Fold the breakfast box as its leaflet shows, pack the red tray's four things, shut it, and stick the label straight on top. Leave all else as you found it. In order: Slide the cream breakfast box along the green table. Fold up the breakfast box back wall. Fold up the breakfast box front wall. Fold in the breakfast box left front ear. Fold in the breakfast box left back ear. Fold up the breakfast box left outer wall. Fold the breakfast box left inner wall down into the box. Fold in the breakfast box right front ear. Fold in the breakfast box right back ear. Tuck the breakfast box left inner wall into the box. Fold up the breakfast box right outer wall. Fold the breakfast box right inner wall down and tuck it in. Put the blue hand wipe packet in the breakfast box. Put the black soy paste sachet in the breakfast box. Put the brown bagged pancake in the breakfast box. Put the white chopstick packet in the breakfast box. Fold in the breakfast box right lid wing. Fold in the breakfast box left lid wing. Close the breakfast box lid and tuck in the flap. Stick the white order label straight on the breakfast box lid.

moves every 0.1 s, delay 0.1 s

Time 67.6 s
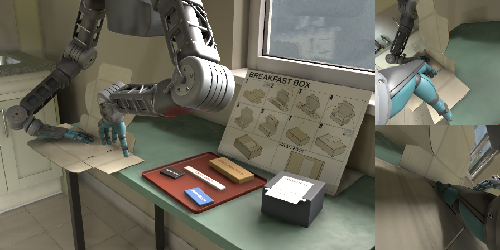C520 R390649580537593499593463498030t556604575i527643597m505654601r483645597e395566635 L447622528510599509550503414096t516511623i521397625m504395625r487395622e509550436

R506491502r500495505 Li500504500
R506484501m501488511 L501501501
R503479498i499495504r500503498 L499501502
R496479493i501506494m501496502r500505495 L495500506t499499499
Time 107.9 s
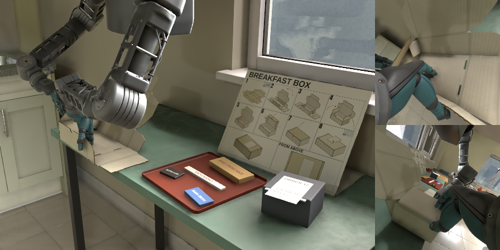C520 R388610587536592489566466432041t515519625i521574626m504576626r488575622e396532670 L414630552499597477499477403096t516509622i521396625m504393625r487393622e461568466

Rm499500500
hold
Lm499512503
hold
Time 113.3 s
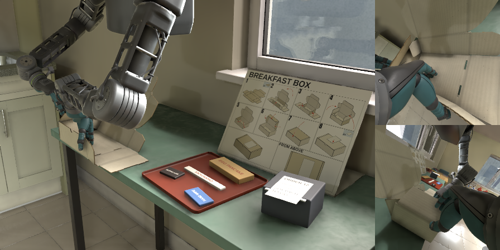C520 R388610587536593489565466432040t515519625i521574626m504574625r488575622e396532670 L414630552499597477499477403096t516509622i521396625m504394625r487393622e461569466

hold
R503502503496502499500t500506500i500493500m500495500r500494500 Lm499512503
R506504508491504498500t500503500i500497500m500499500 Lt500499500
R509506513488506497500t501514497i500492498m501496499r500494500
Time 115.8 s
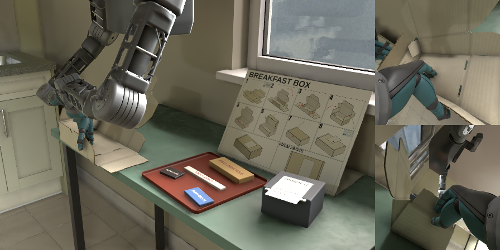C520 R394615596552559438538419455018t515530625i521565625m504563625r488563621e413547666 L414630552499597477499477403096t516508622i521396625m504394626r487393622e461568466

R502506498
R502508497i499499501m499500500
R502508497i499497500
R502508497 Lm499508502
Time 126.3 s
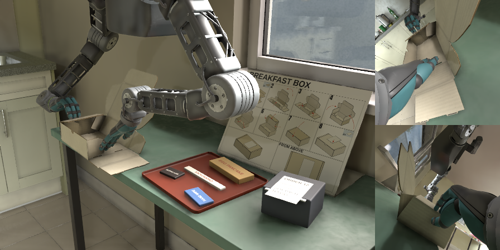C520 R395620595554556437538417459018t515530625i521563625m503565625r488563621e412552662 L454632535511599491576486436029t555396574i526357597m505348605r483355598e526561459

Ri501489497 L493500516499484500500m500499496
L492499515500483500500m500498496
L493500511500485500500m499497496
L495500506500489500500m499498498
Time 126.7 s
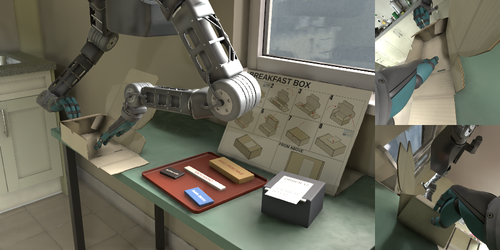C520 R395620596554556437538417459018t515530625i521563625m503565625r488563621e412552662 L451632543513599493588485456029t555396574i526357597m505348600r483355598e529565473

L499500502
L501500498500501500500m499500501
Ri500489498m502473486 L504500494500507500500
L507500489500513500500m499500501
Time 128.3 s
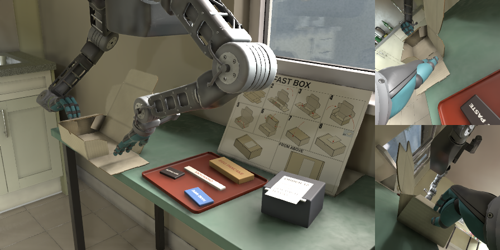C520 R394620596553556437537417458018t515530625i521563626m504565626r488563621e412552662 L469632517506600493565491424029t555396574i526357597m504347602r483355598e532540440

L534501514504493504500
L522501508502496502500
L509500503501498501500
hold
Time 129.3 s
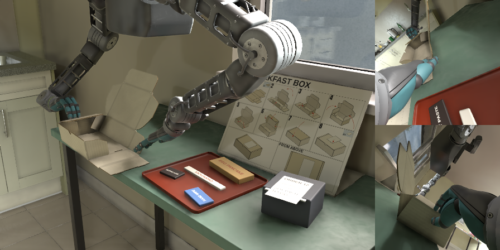C520 R394620596553556437538417458018t515530625i521563625m504565626r488563621e412552662 L484633523500600500573500431029t555396574i526357597m504347602r483355598e543533445

Ri499490497 L500500498
hold
hold
R503511498 L506500502
R503510498i499490497 L511500507501500501500
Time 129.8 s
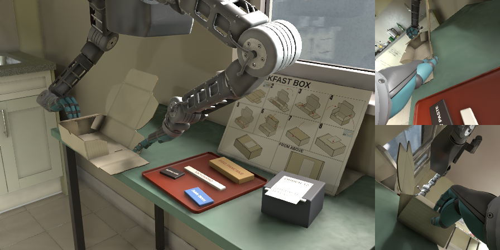C520 R394620596553556437538417458018t515530625i521563625m503565625r488563621e412552662 L483633523500600500573500431029t555396574i526357597m504347602r483355598e542533445

R503507498m502473484 L518501514502499502500
R503505498 L523501519502498503500
R503504497 L527501523502498503500e521494523
R504505496i499495499m501476486 L528502523502499503500e519494523
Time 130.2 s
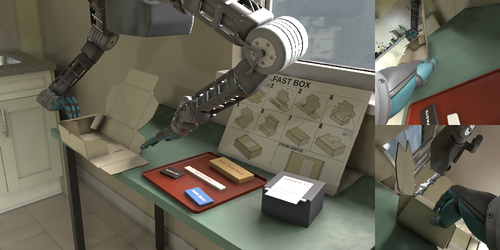C520 R395619595553557437538418458015t515530625i521559624m504561624r488563621e413551663 L490633529498600502573503432029t555396574i526357597m504347602r483355598e548532451

R504507496m501478487 L524502524503498503500e516497522
R504509496i499499500m501480487 L518502525503498503500e512501521
R503511497i499500500m501480488 L506502527502497503500e506509519
R503513498i499500501m501481488 L495503528502496503500e499518517
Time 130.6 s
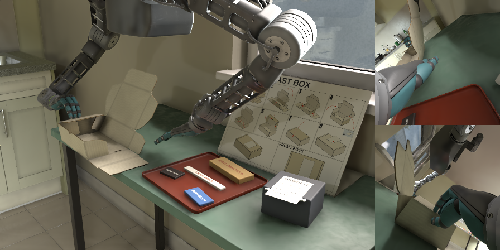C520 R396619594552557437538418457013t515530625i521558624m504559624r488563621e413551663 L500633540493600506575509434029t555396574i526357597m504347602r483355598e555530460

Ri498500501 L485503528502495503500e496522518
R502512499i498500500m501479488 L482503529502494503500e498521524
L482503529502494502500e501518528
Ri500499500m501478488 L484503526502495502500
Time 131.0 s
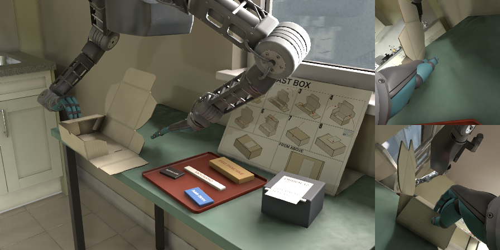C520 R396620594553557437538418457017t515530625i520561625m504563625r488563621e413551662 L494635553488599508579515440029t555396574i526357597m504347602r483355598e555539469

L488502519502497502500
Ri500498501 L492501512501498501500
R504510498 L497500505
Ri500499501
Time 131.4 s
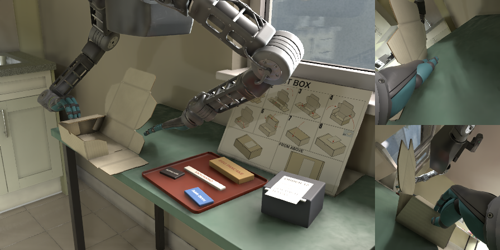C520 R395620594552557436537418457018t515530625i521563625m505564625r488563621e414552662 L488636563485598510582518445029t555396574i526357597m504347602r483355598e554544479

Rm500476487 L502500499
hold
hold
hold
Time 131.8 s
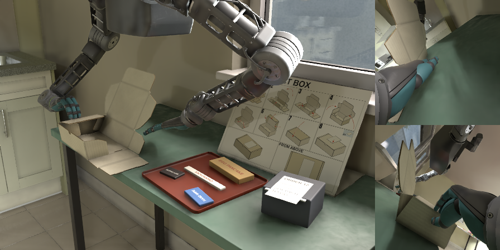C520 R396620594553557437537418457018t515530625i520563626m503564626r488563621e413552662 L488636564485598510582518445029t555396574i526357597m504347602r483355598e554544480

Rm502475487
R503511497i501499500m502475486
hold
hold
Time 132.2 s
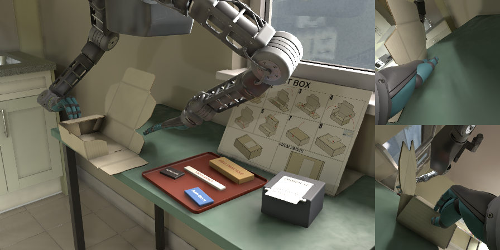C520 R395620594553557437538418458018t515530625i521563626m504565626r488563621e413552662 L488636564485598510582518445029t555396574i526357597m504347602r483355598e554544479

hold
R503511498m501474486
hold
Rm501474485
Ri500498500m501473485
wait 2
L496500503
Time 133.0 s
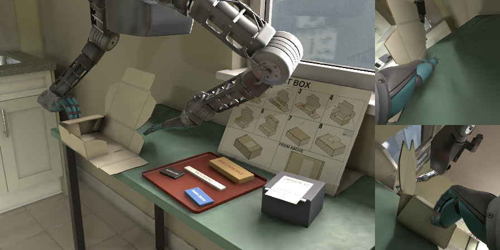C520 R395620594553557437538418458019t515530625i521563625m504565626r488563621e413552662 L488636563485598510582518445029t555396574i526357597m504347602r483355598e554544479

Rm501473484 L490501508500499501500
R503511498 L482502514
Rm501472484 L476502519501499500500
Ri500497500 L472502522501499500500
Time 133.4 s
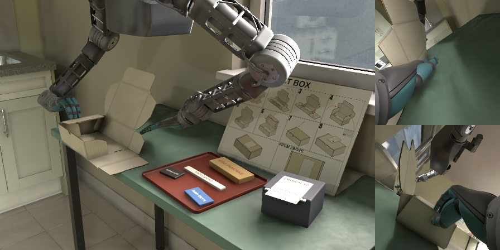C520 R395620594553557437537418458019t515530625i521563625m504565626r488563621e413552662 L484636567484598510582519446029t555396574i526357597m504347602r483355598e553547484

L471502524
L471502524500499501500
L471501523
L474500521501499500500e481518519
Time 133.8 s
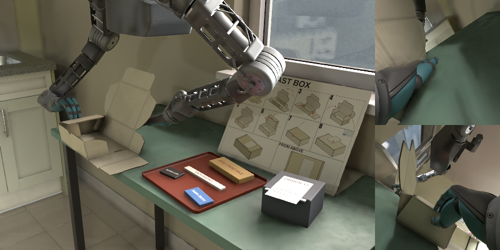C520 R395620594553557437537418458019t515530625i521563625m504565626r488563621e413552662 L470637578483598510583520447029t555396574i526357597m504347602r483355598e547555494

L475499518501499500500e481516516
L480497513e485511512
Rm501472483 L484496507e489508507
L489496500e493506501
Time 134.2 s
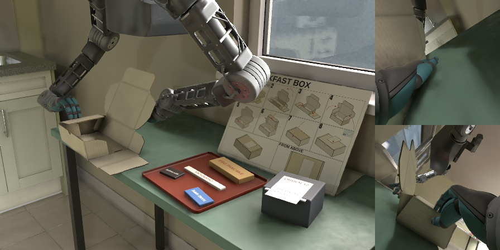C520 R395620594553557437537418457018t515530625i521563625m504565626r488563621e413552662 L459637586483598511583521449029t555396574i526357597m504347602r483355598e540562501

L490495496r498499499e495505497
L491495494r498499498e495504495
L492496494
L493497494
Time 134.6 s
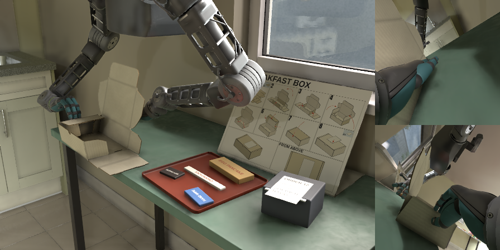C520 R395620594553557437538418457018t515530625i521563625m504564626r488563621e413552662 L455635586483598511583520448029t555396574i526357597m504347602r483356599e537564501

L494497494r498498498
L496498494r496498498
L500499494
L509501492r494496495
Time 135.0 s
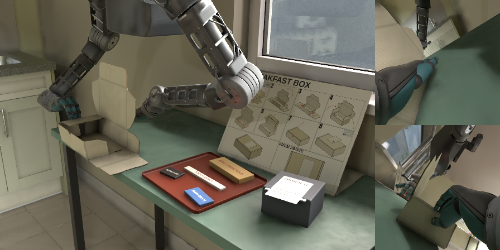C520 R395620594553557437538418457018t515530625i521563625m504564625r488563621e413552662 L452634584483598511583520448029t555396574i526357597m504347602r486358600e536565499

L518502488499499499500r493496494
L526502482498499497500r494497496
R504512497 L529501476498499496500r498499499
L531499469497500494500r502501502
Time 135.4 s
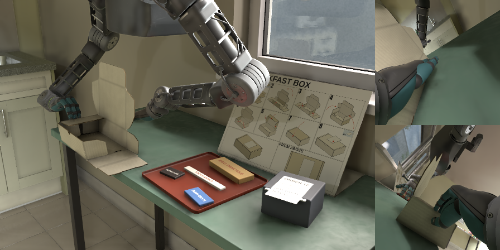C520 R395620594553557437538418457018t515530625i521563625m504564625r488563621e413552662 L459634580484598510584518448029t555396574i526357597m504347602r479354595e540562496

R504511497 L532497464495500493500r503502503
L532497461495500492500e512482467
Ri500498500 L532497461495500492500e510482466
L530496461495500492500e509480468
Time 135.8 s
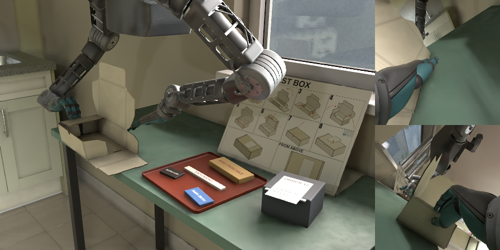C520 R395620594553557437537418457018t515530625i521563625m504564625r488563621e413552662 L472633566494600504585507448029t555396574i526357597m504347602r482355597e547554483

L529496464495500493500e508480471
L522497471496500495500
Ri500499500 L516498480497500496500
L508499490
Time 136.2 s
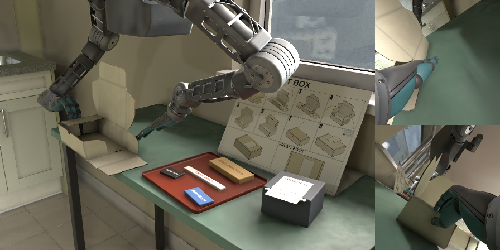C520 R395620594553557437537418457018t515530625i521563625m504564625r488563621e413552662 L484632551504600498585496448029t555396574i526357597m504347602r482355597e550546470

L503500496
Ri500499501
Rm501473485
L502500498499500499500
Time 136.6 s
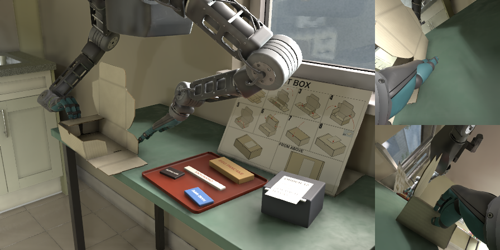C520 R395620594553557437538418457018t515530625i521563625m504563625r488563621e413552662 L486631548506600497585493448029t555396574i526357597m504347602r482355597e550544468

L503497493498500497500
L504495486498501496500
Ri499499501 L499495482498502496500
Rm501473485 L493496481498502497500
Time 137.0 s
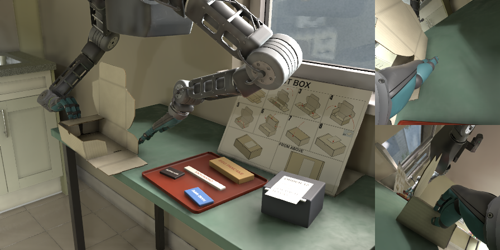C520 R395620594553557437538418457018t515530625i521563625m504564625r488563621e413552662 L487630545510599494584489447029t555396574i526357597m504347602r482355597e550544466

L489498483499502498500
Ri500500501 L488499484499502500500
L486500485500503500500
Rm502473484 L485500486500505500500
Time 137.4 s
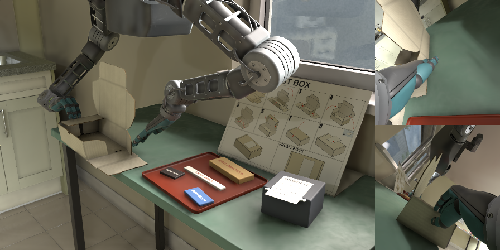C520 R395620594553557437538418457018t515530625i521563626m504564626r488563621e413552662 L482629538511599492582486444029t555396574i526357597m504347602r483355598e547544461

L483500488500505500500
Rm502473484 L483499490500506500500
Ri501500500 L482500491500506500500
L481500492500507500500
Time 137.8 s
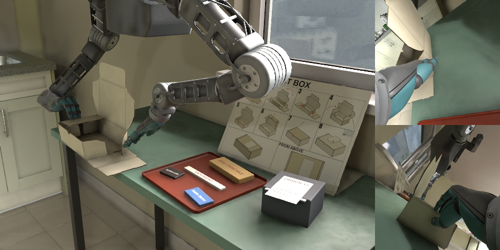C520 R395620594553557437538418457018t515530625i520563626m503564625r488563621e413552662 L474629534511599491577486437029t555396574i526357597m504347602r483356598e542547457

L481500494500507500500r499499499
L480500495500508500500
Ri500498500 L480500497500509500500
L480499498500510500500
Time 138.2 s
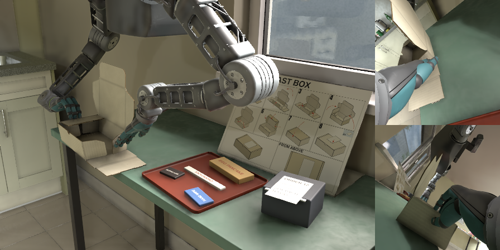C520 R396620594553557437538418458018t515530625i521565626m503563624r488563621e413552662 L465629532509599490569486429029t555396574i526357597m505348603r482355597e534551454

Ri500497500m502475487 L480499499500510500500
Ri500497499 L480500501500510500500m499498498
L481500503500511500500
Ri500496499m501475488 L481500505500512500500
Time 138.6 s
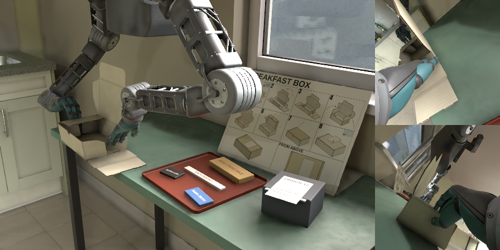C520 R396620594552557436538418458018t515530625i521565626m504563624r488563621e413552662 L456629532508599489557486419029t555396574i526357597m504347603r482355597e525557452

L482500506500514500500
L483499507500516499500i500499499
Ri499495499 L486499508500517499500
Rm500476489 L488500508500517500500m500501501
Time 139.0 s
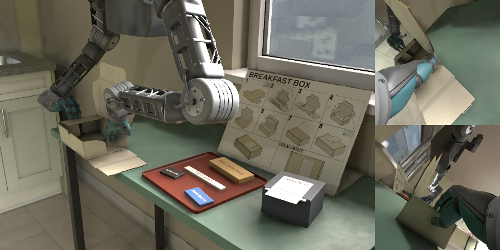C520 R395620594552557436537418457018t515530625i522565626m505563624r488563621e414552662 L448629535505599487538486408029t555396574i526358598m504346601r482355597e514563453

L493500506500514500500i501498498
Ri499494498m500476489 L497500503500510500500
L501499500500504500500i501500500
L504497496500499500500
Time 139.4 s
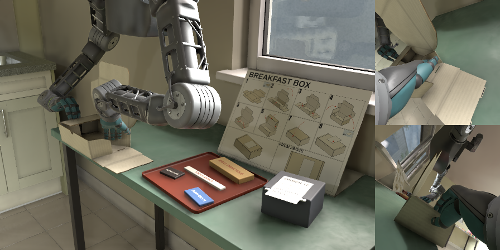C520 R395620594552557436537418457018t515530625i521564626m506563625r488563621e414552662 L445629537502599486520486403030t555396574i526356597m504347602r482355597e504566453

L509490490500494500500i501499498
Ri500494499m500476490 L515484484500490500500i500500499
Ri500493499 L519480483500490500500i499500500m501499499
Ri500493498 L518479484500491500500
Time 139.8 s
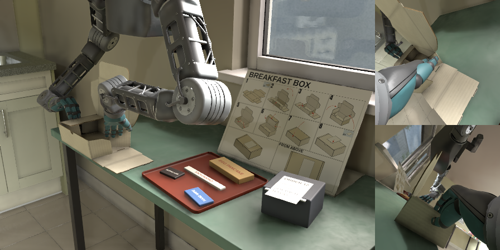C520 R395620594553557437538418458018t515530625i521564626m505563625r488563621e413552662 L449624532504599487530486406029t555396574i527356596m504347603r482355597e509562450

Rm500477490 L506481487503493500500
Ri500493498 L491486490505496501500
Ri500493498 L472494490507501503500
L458501490509505504500
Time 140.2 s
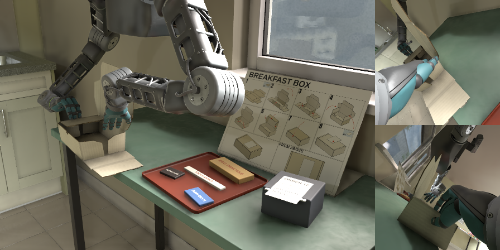C520 R396620594553557437538418458018t515530625i521564625m501562625r488563621e413552662 L449617528503600493538492408030t555396574i526356597m505346602r482355597e515556444

Ri500492498 L449503488507508503500
L449503488504510501500
Rm504478491 L449503488502511500500
L449504488501512500500
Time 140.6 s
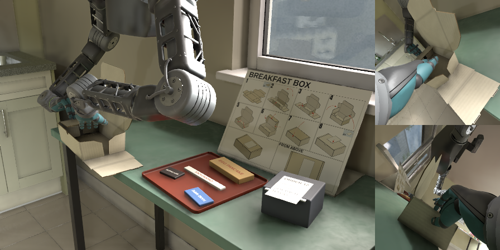C520 R396620594553557437538418458018t515530625i521564625m501562625r487563621e413552662 L427618524500600501526501403030t555396574i526356597m505346602r482355597e500558442

L449504489501512500500
L451505491501511500500
Ri500491498m504478491 L457509500501510500500
L465515511500509500500
